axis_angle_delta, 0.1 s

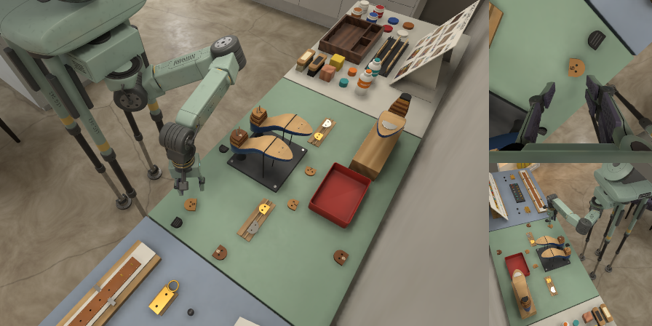R 584 -125 895, -1 1 -100, -78 -63 0, 54. Base. Camera 1014 -433 1732, -34 47 -82, 82 58 0

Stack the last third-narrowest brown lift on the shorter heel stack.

position: -0.1 -1.9 -3.5; rotation: -0.09 -0.06 -0.99 4.5
base: 0.0 0.0 0.0
